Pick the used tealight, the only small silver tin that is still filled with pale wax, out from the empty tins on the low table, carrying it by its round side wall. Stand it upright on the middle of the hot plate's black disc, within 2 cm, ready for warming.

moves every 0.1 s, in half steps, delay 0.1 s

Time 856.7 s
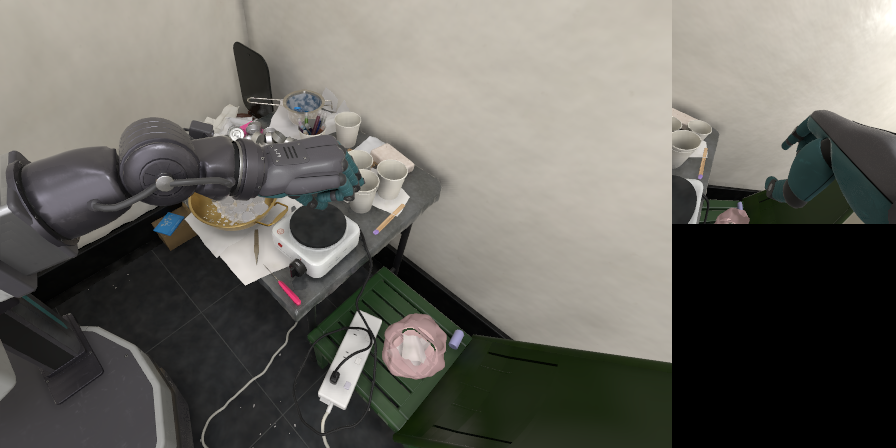C551 R503589337543588519581453534025t515517622i515578623m506536587r491532578l481533570e438560302

R475522577478438495500
R475522575478438495500
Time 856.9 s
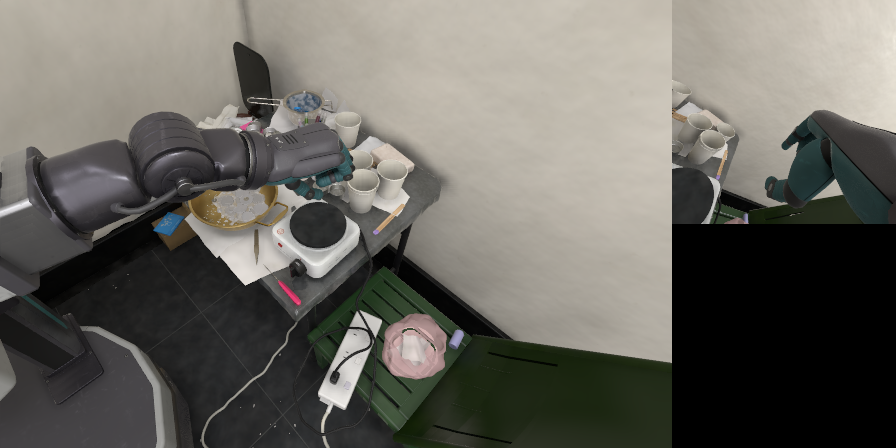C551 R501592346541589520571455555025t515517622i515578623m506536587r491532578l481533570e440561304

R475524575478436495500
R473524575480436495500
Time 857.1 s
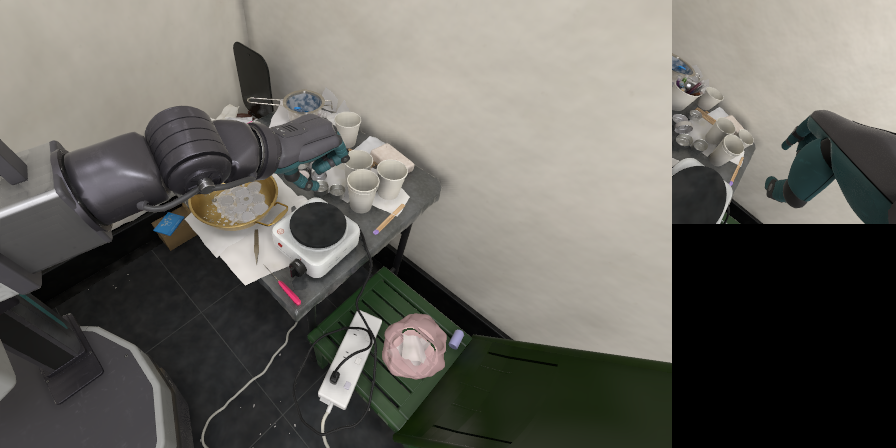C551 R498594354538590521556460573025t515517622i515578623m506536587r491532578l481533570e444562307

R473524575482438493500
R471526573482438493500
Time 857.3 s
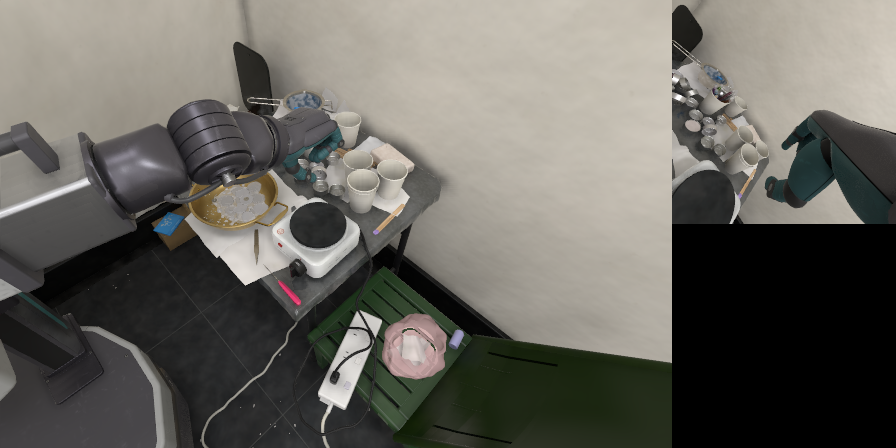C551 R495597362536591522537465586025t515517622i515578623m506536587r491532578l481533570e448562311

R471528571482436491500
R471530571482436491500
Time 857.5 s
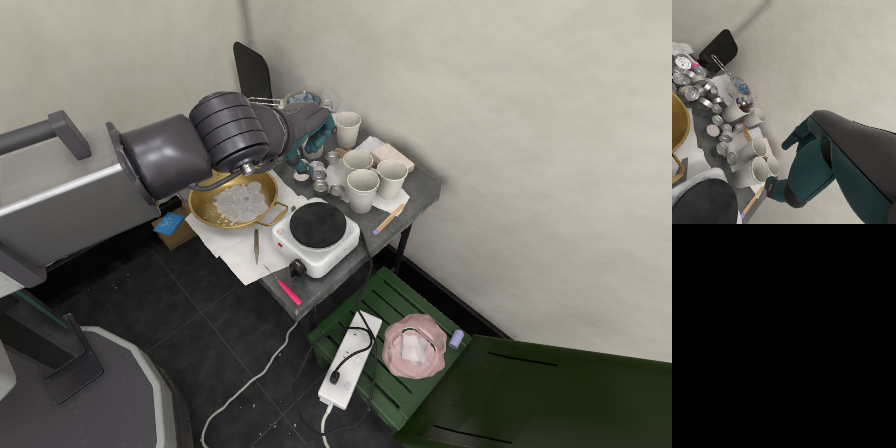C551 R492600370534591523516471594025t515517622i515578623m506536587r491532578l481533570e452563316

R471532571484438491500
R473536571484438491500
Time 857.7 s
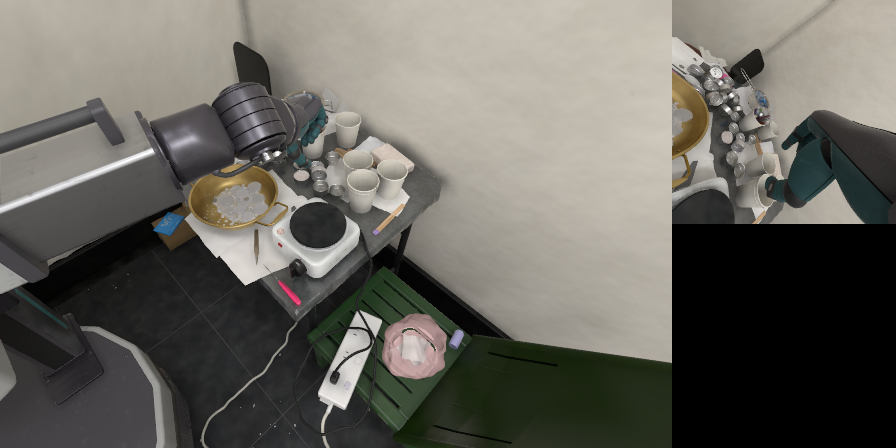C551 R488605379532592524487479597025t515517622i515578623m506536587r491532578l481533570e458564326

R472538569484438489500
R472540567486442489500
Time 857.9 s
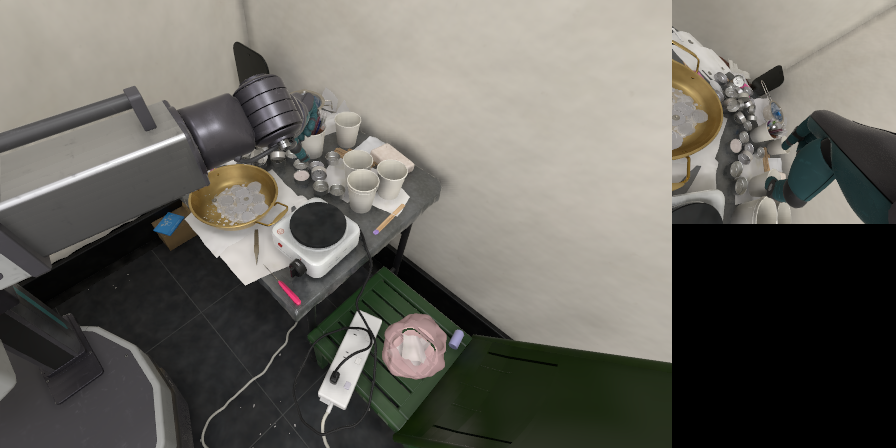C551 R486608385531592525471484594025t515517622i515578623m506536587r491532578l481533570e461565330

R472544563488448490500
R476550561490456492500
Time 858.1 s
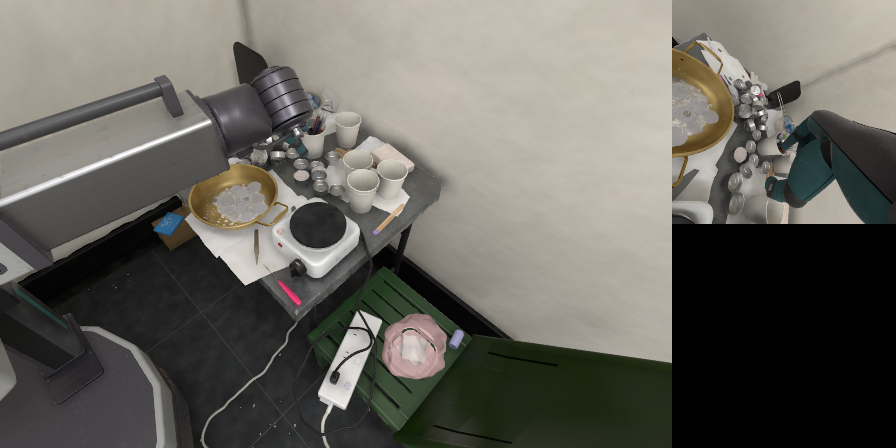C551 R483612392530592527452490587025t515517622i515578623m506536587r491532578l481533570e464567339

R480552553492464492500
R485550541494472494500
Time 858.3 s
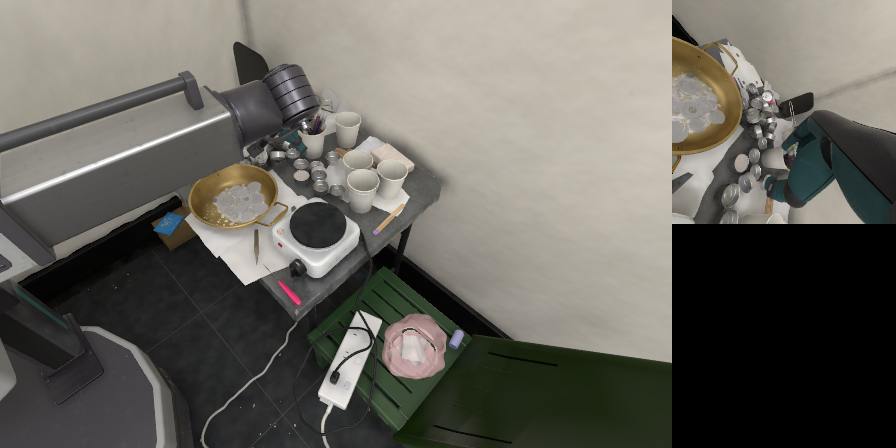C551 R480620400528592528437496577025t515517622i515578623m506536587r491532578l481533570e467572350

R491542530496480496500
R497534520496486498500
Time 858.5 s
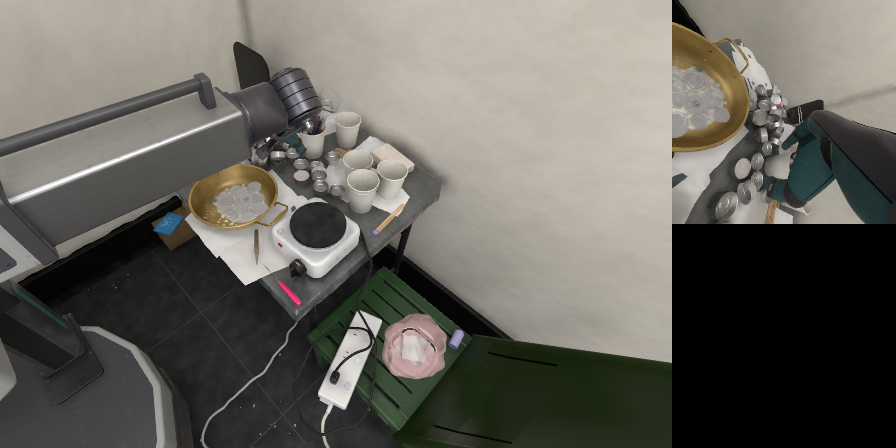C551 R479624403528592528431499572025t515517622i515578623m506536587r491532578l481533570e468576355

R498526512
R498518506500498500500
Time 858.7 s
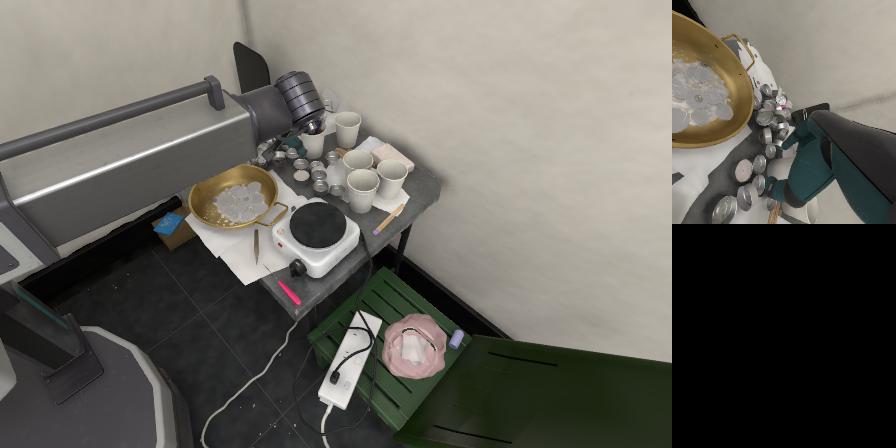C551 R479627405527592528428500570025t515517622i515578623m506536587r491532578l481533570e469577357

R500508502
hold
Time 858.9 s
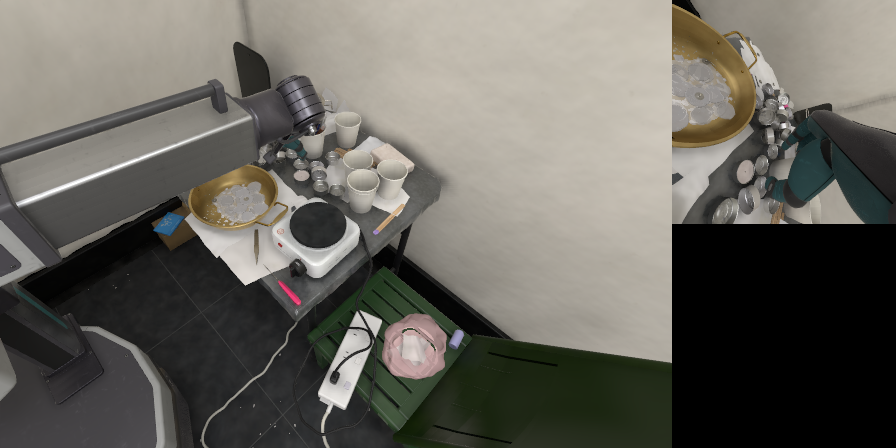C551 R479629405527592528428500570025t515517622i515578623m506536587r491532578l481533570e469579358

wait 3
R500496498
R500494496
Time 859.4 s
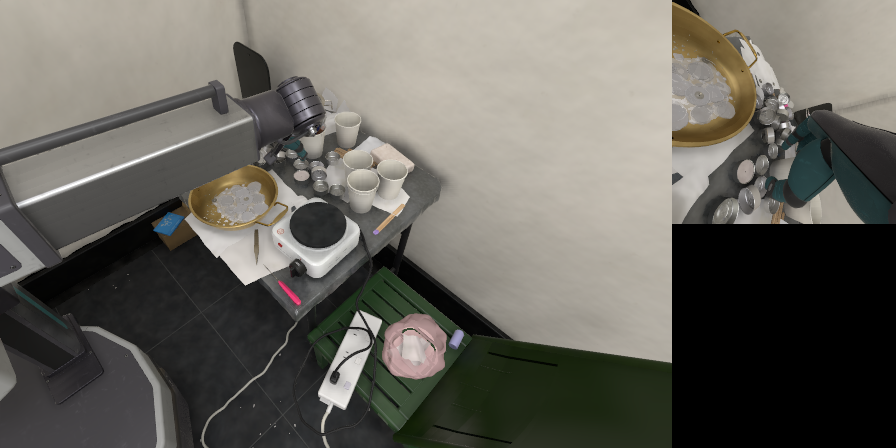C551 R479629405527592528428500570025t515517622i515578623m506536587r491532578l481533570e469579358

hold
hold
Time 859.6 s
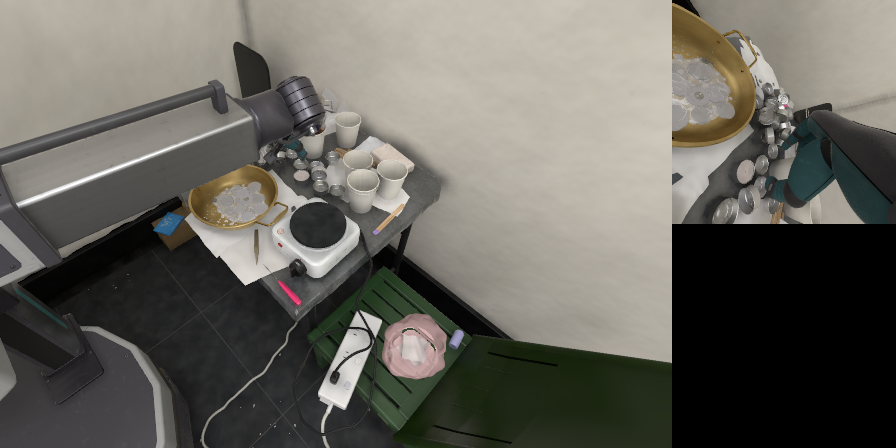C551 R479629405527592528428500570025t515517622i515578623m506536587r491532578l481533570e469579357

R500500500
R504512500
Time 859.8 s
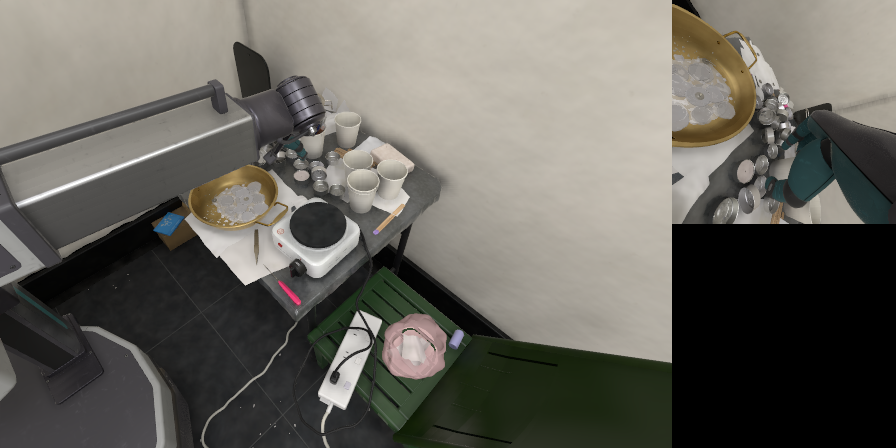C551 R479629405527592528428500570025t515517622i515578623m506536587r491532578l481533570e469579358

R508526500
R512542500500502500500
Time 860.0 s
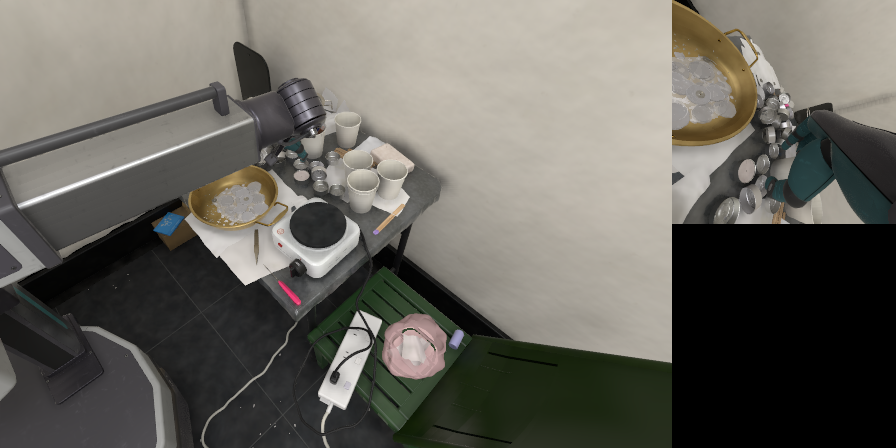C551 R480630405527592528428500570025t515517622i515578623m506536587r491532578l481533570e469580358

R512554502500504498500
R508558500500504498500
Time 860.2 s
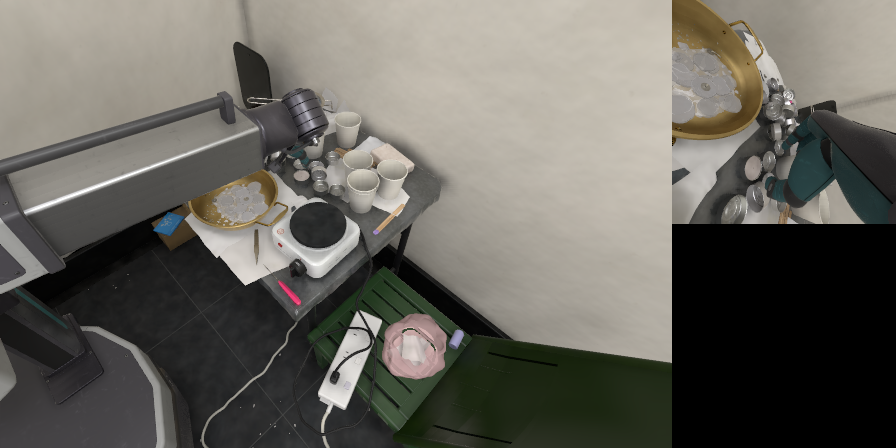C551 R481637406528592528429500571025t515517622i515578623m506536587r491532578l481533570e471586358

R504554500
R502542498
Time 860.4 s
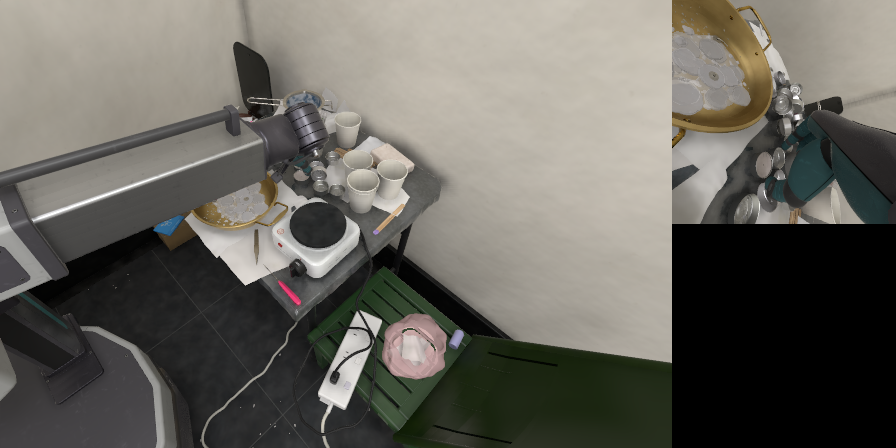C551 R482642406528592527430500571025t515517622i515578623m506536587r491532578l481533570e471589358

R500534498
R500522498
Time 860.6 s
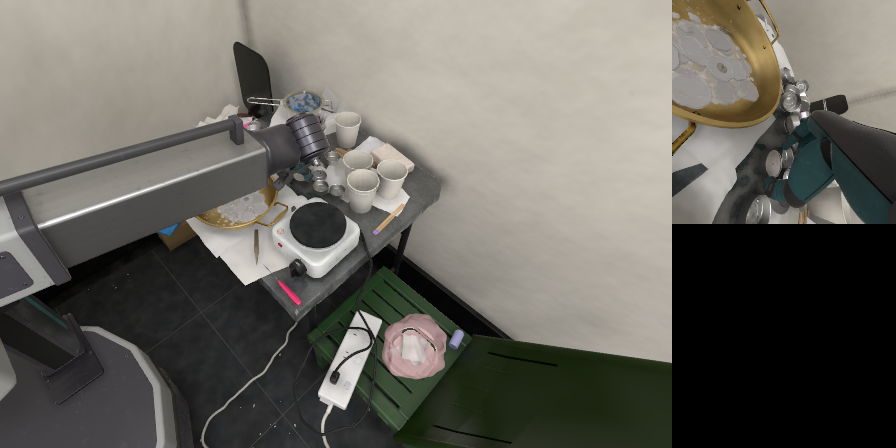C551 R482646406528592527430500571025t515517622i515578623m506536587r491532578l481533570e471594358

R500514498
hold
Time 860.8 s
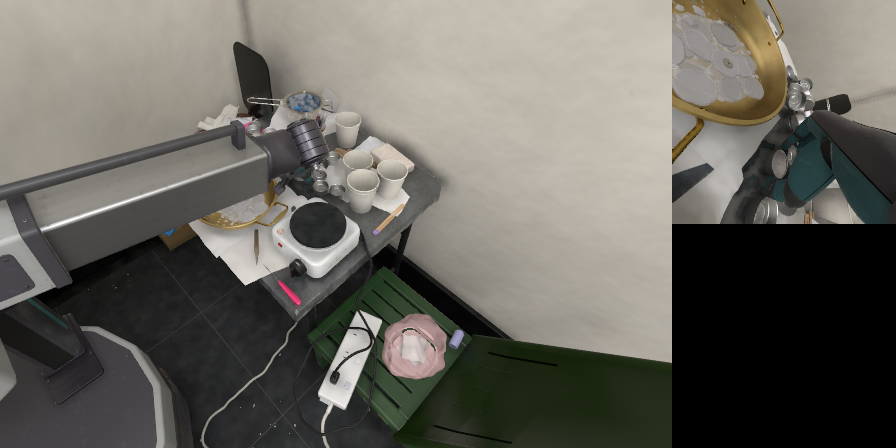C551 R482649406528592527430500571025t515517622i515578623m506536587r491532578l481533570e471597358

hold
Rt500502500i500499500
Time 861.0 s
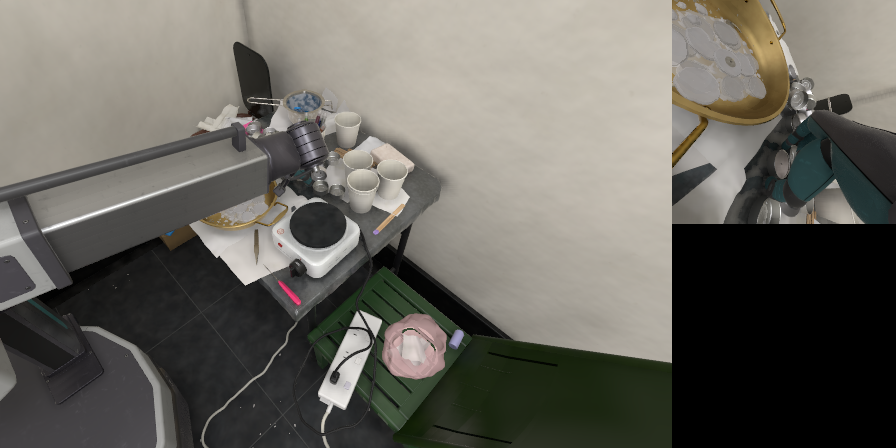C551 R482649406528592527430500571024t515518622i515578623m506536587r491532578l481533570e471597358

R500498500t500505500i500495500
hold
Rt500504500i500494500
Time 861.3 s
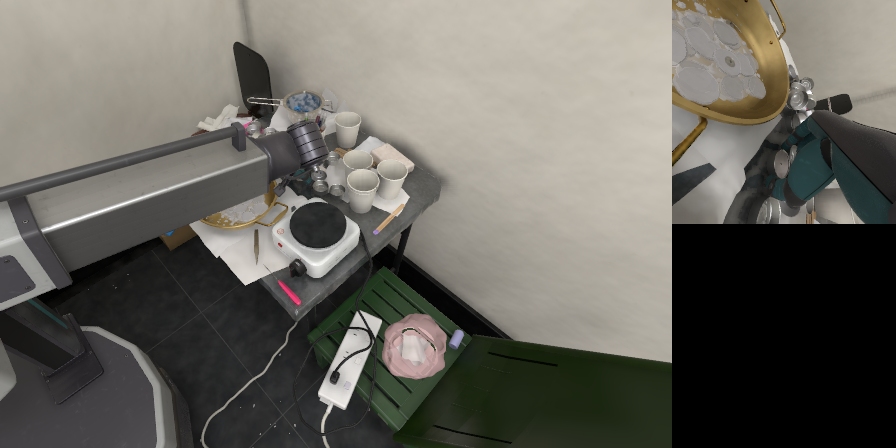C551 R482649406528592527430500571019t515521622i515574623m506536587r491532578l481533570e471597358

Rt500504500i500495500
Rt499500500i500498500
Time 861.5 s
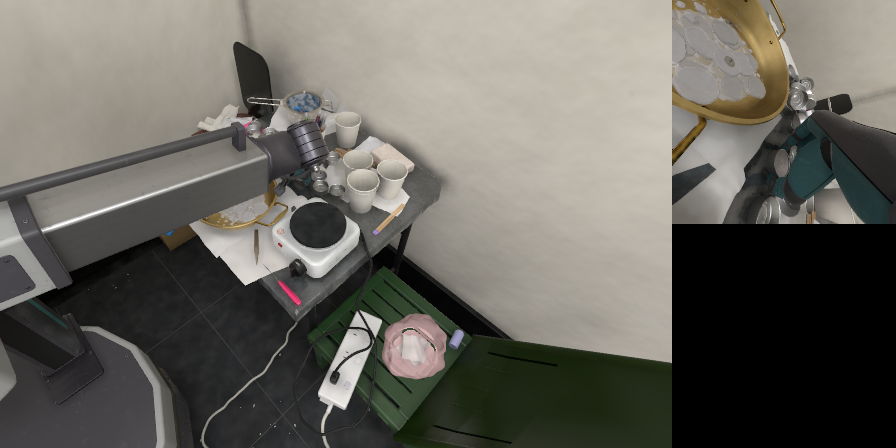C551 R482649406528592527430500571017t515522622i515572623m506536587r491532578l481533570e471597358

Rt500504499i500495499m500500499r500499499l501500500
Rt501507498i501491499m500498496r500499496l501499497
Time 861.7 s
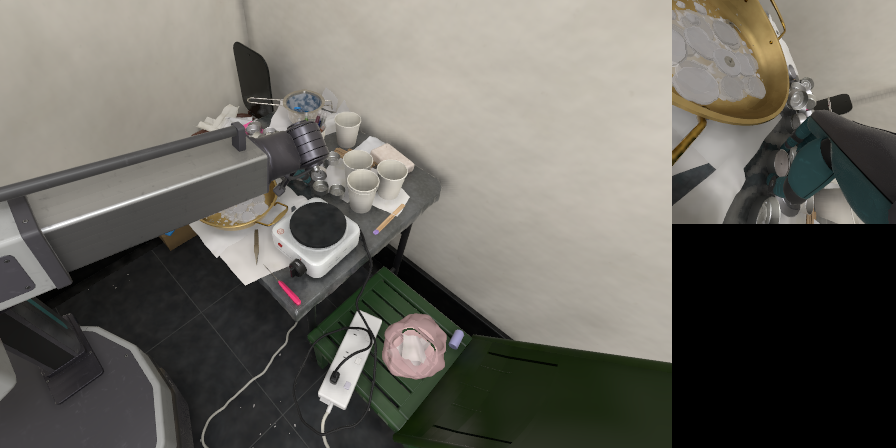C551 R482649406528592527430500571018t515522622i515572623m506536587r491532578l481533570e471597358

R500496498t501508498l502499496
R500490498t501509498i501491499m500498496r500499496
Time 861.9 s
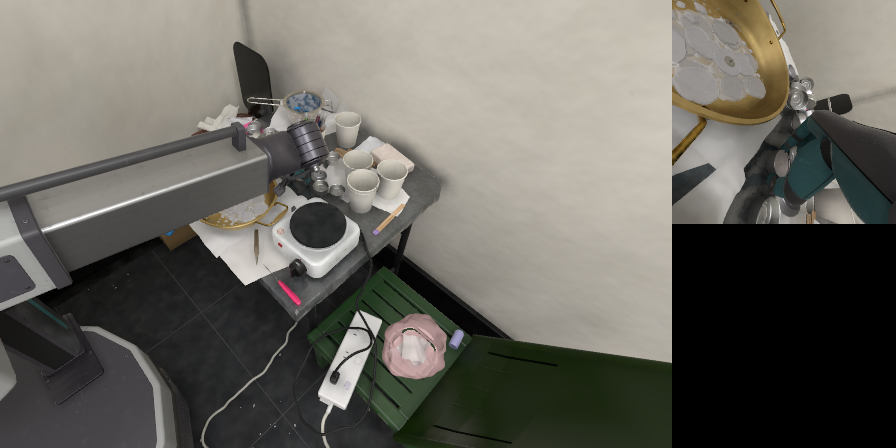C551 R482649406528592527430500571016t515522622i515571623m506535585r491531576l482532568e471597358

R500480498m500498496r500499496l502500496
R500462498m500498496r500499496l501499496
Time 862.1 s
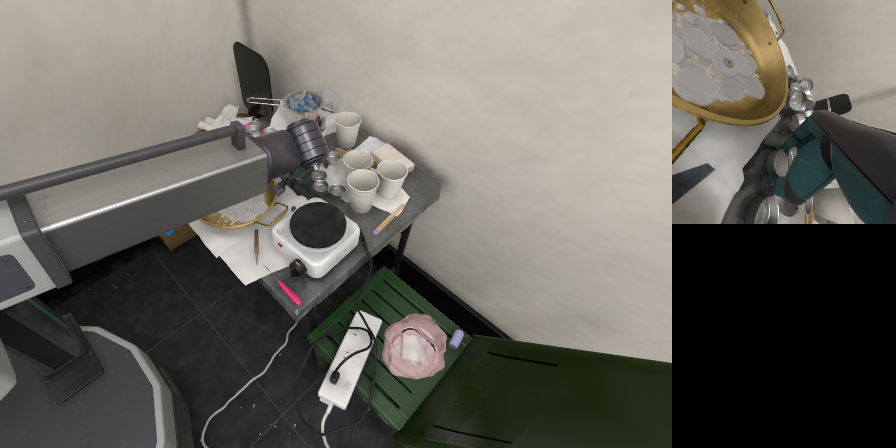C551 R482648406528592527430500571015t515522622i515570623m506534582r491530575l483532566e471596358

R500448498m500499496r500499496l501499496
R500446498m500499496r500499496l501499496
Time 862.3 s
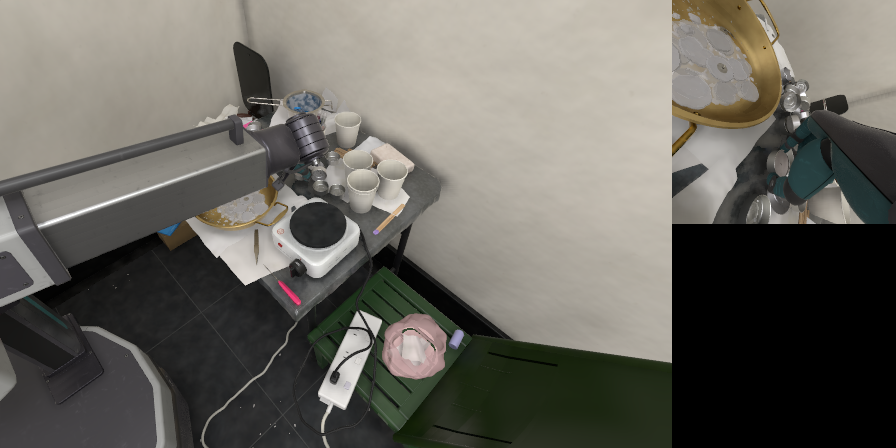C551 R482642406529592527430501571014t515522622i515570623m506533579r492530572l483531562e471591358

R500456498m500499496r500499496
R500474500m500499496r500499496
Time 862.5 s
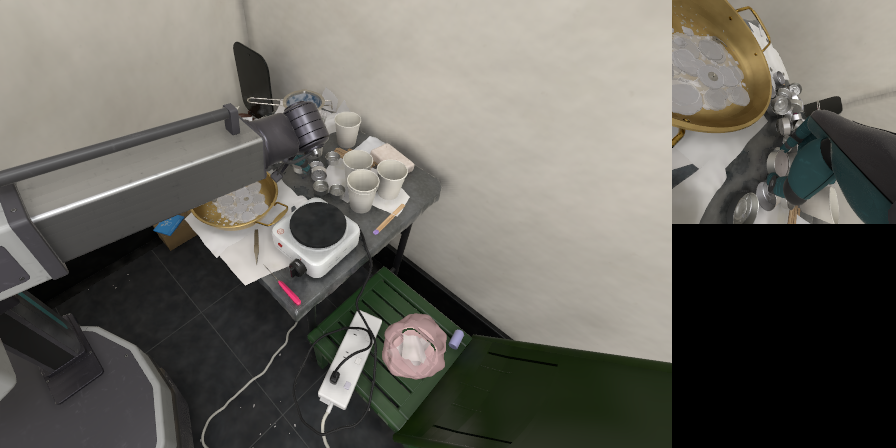C551 R482639406528592527430501571014t515522622i515570623m506533578r492529570l484530560e471589358

R500490500
hold
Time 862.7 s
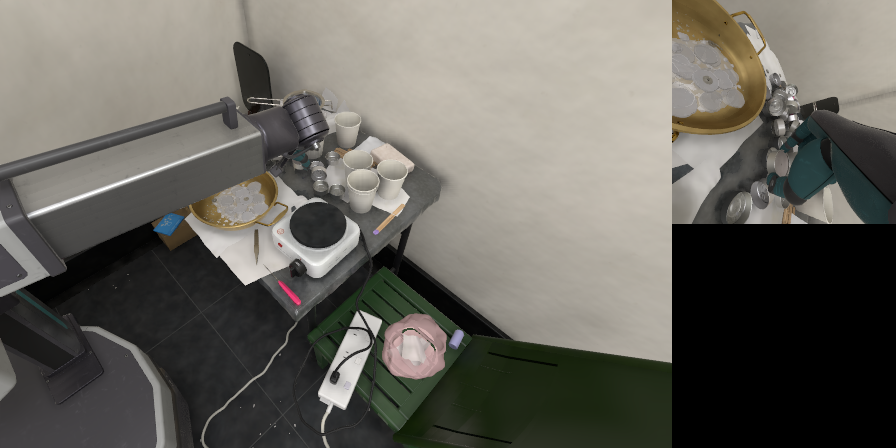C551 R482637406528592527430501571014t515522622i515570623m506532575r492529568l484530559e471586358

Rm500501498r500500497l500501500
R500496498
R500484496
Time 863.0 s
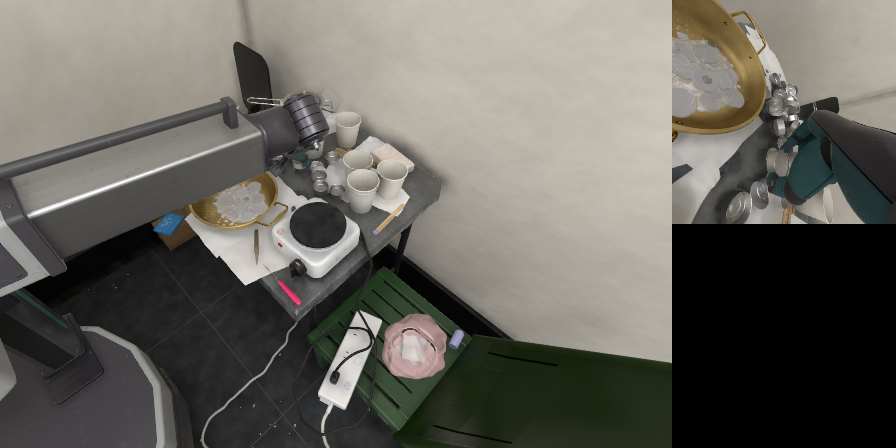C551 R482637406528592527430501571014t515522622i515570623m507533574r492528567l483531559e471586358

R502470490
R507452468500506500500
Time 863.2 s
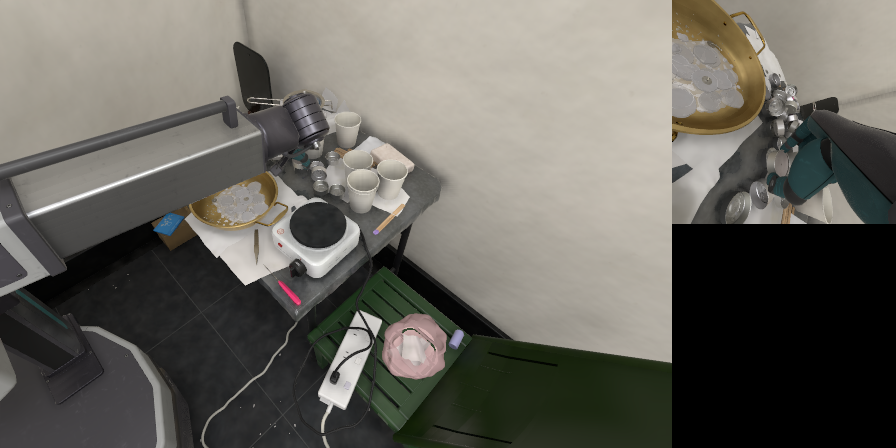C551 R482636406528592527430500571014t515522622i515570623m507533573r492528567l483531558e471585358

R514438445500510500500
R517442425500512500500
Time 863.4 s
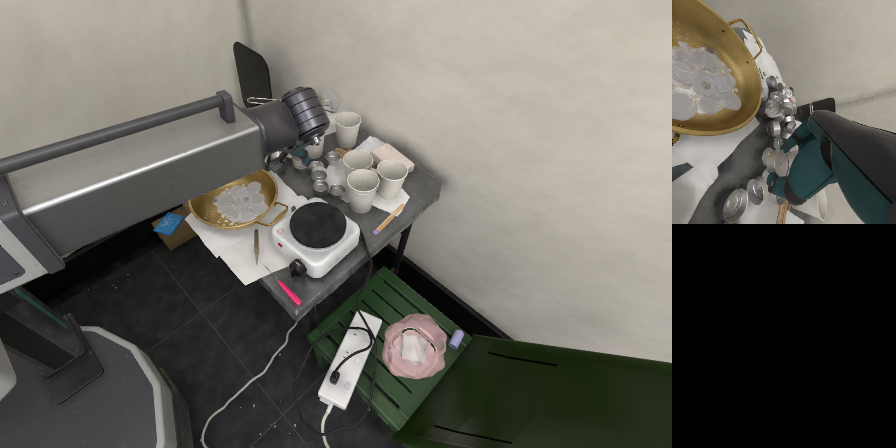C551 R483630402529592526432501573014t515522622i515570623m507533573r492528567l483531558e470578352

R521458415500512500500
R523472409500512500500
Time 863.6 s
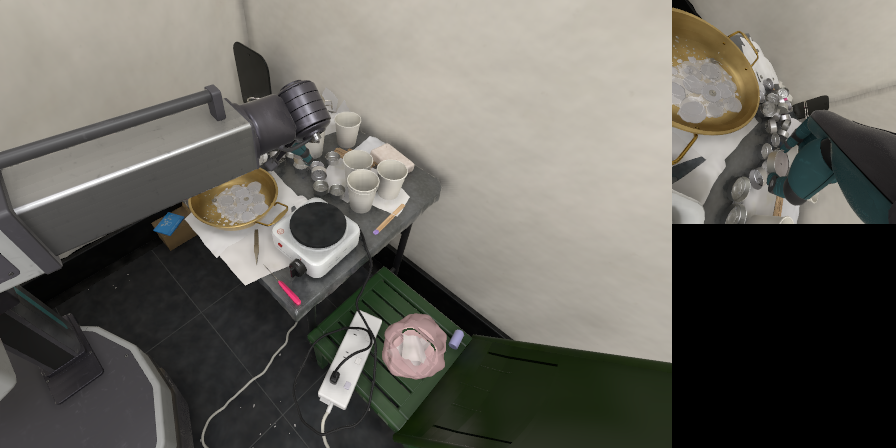C551 R484625396530592526434501575014t515522622i515570623m507533573r492528567l483531558e470576349

R525480407500512500500
R525490405500512500500
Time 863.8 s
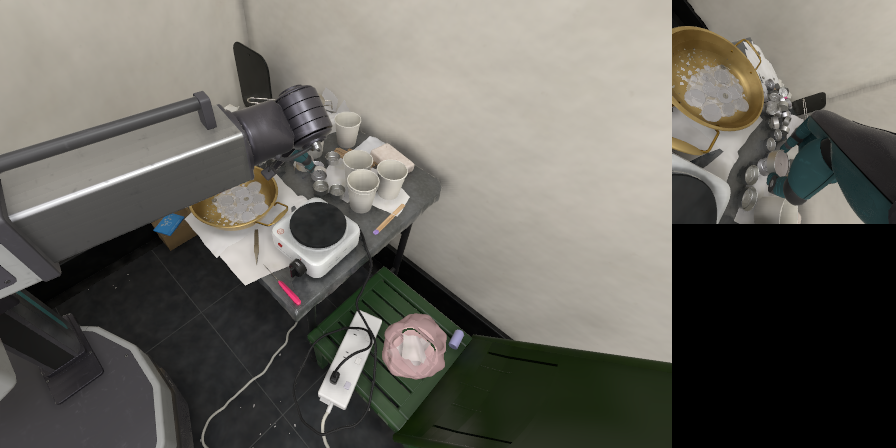C551 R486622386531592524437500578014t515522622i515570623m507533573r492528567l483531558e470573340

R523498407500512500500
R521508415500510500500
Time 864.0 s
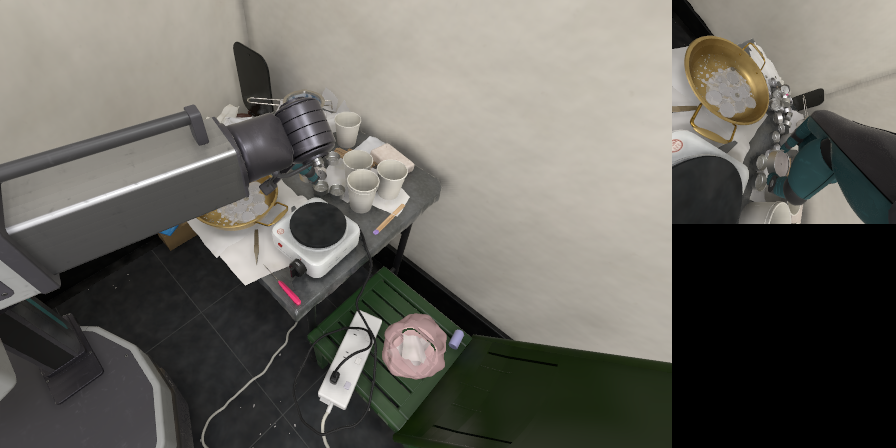C551 R490621374532592523442500581014t515522622i515570623m507533573r492528567l483531558e471573327

R517518425500510500500
R514528443498508500500
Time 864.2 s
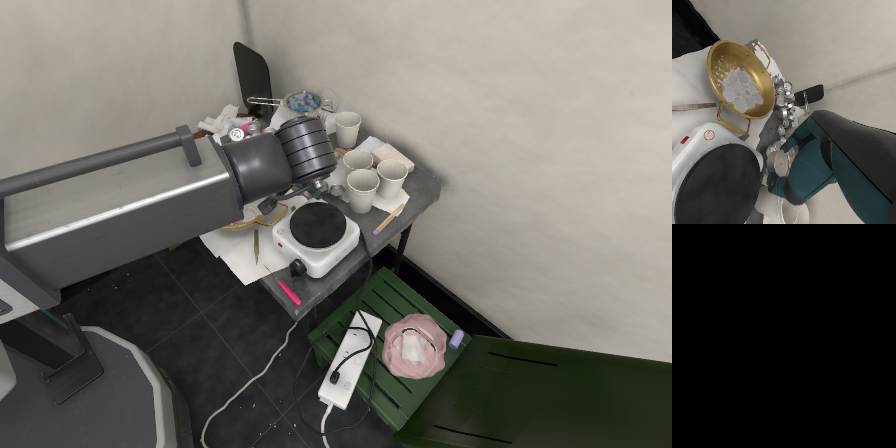C551 R491622368533592522444500583014t515522622i515570623m507533573r492528567l483531558e471573323

R509536462498506500500
R505536480
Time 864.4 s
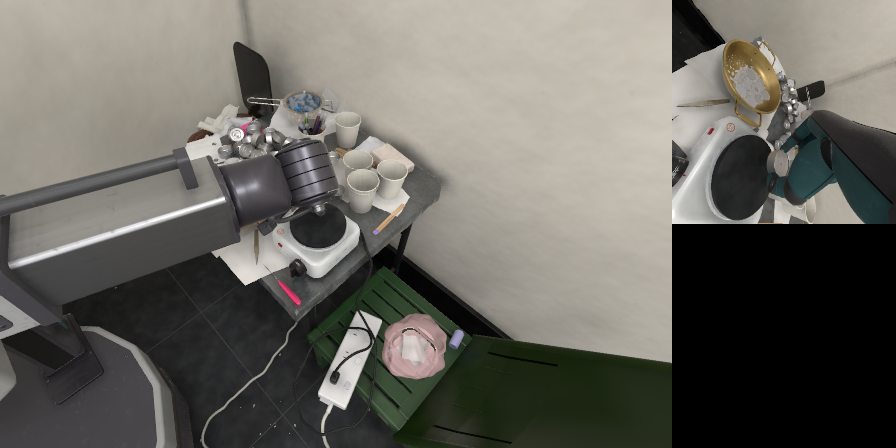C551 R493625360534592521447500585014t515522622i515570623m507533573r492528567l483531558e471577316

R504532490
R500522496
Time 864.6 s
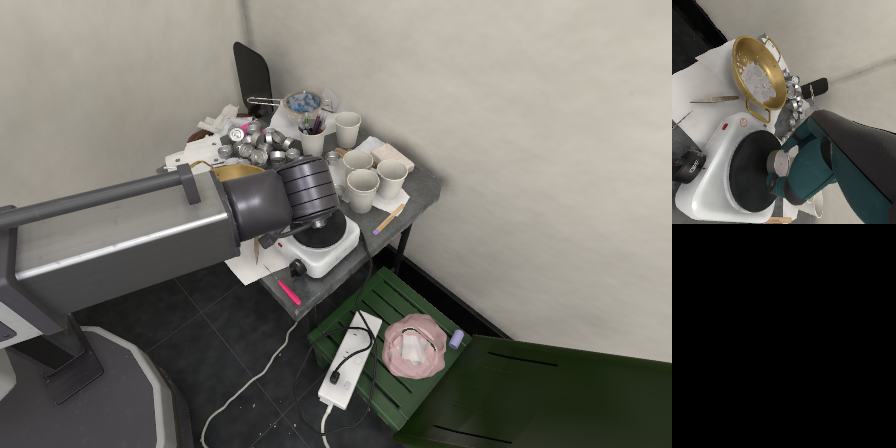C551 R493629359534592521448500585014t515522622i515570623m507533573r492528567l483531558e471579315

R500514498
hold
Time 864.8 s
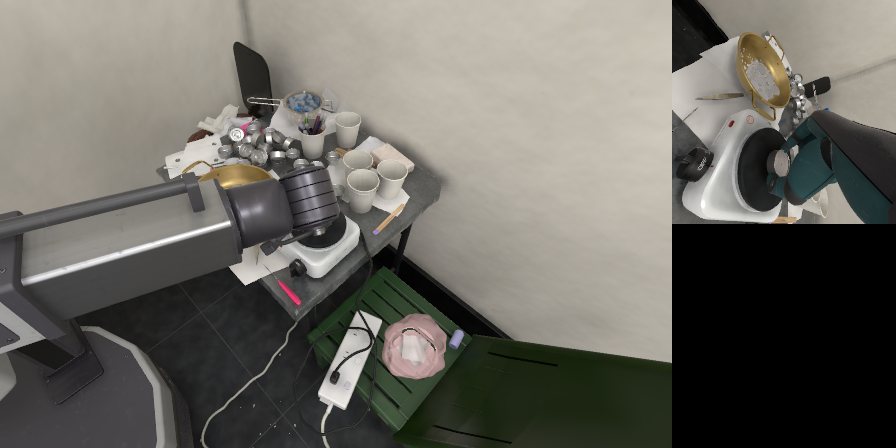C551 R493632359534592520448500585014t515522622i515570623m507533573r492528567l483531558e472581315

hold
hold
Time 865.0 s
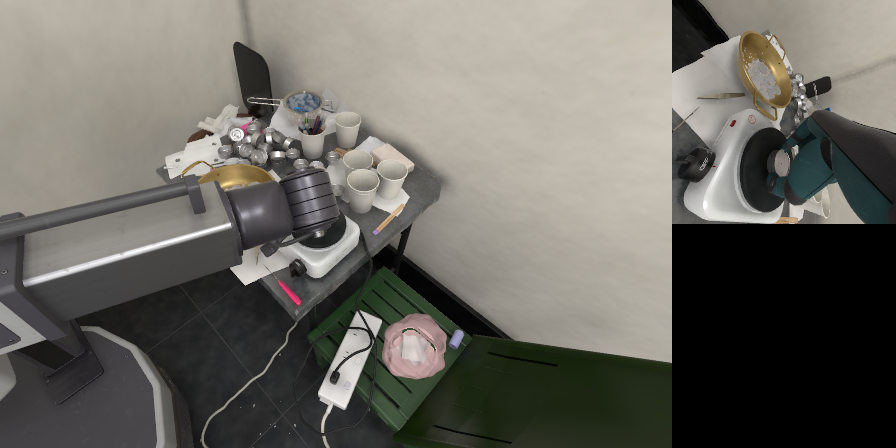C551 R493632359534592520448500585014t515522622i515570623m507533573r492528567l483531558e472582315

Rt500506499i501494499
Rt500502500i500498500r500500499
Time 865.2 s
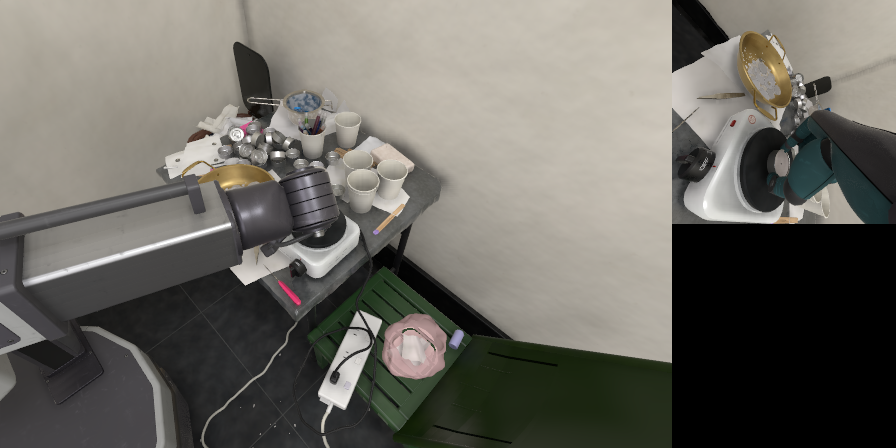C551 R493632359534592520448500585014t515522622i515570623m507533573r492528567l483531558e472582315

Rt500499500i500501500r500500499l500500499
Rr499500500l500500499
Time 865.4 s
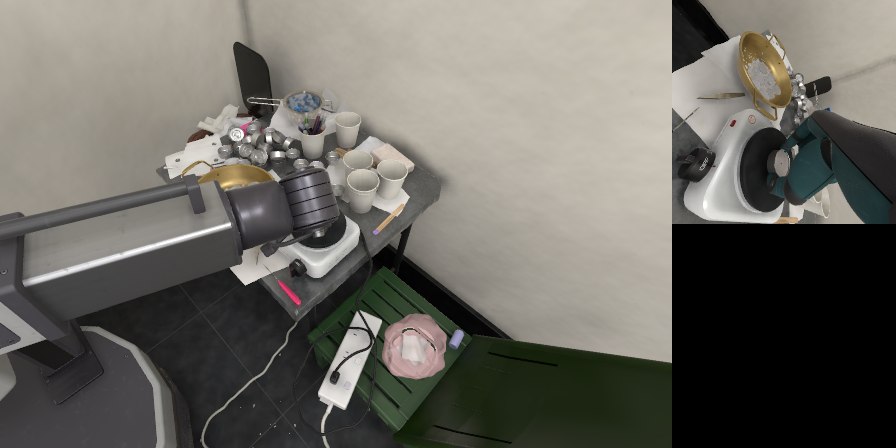C551 R493632359534592520448500585015t515522622i515571623m507533573r492528567l483531558e472582315

Rt500499500r499500500l500500501
Rt500499500i500501500r500500501l500500501
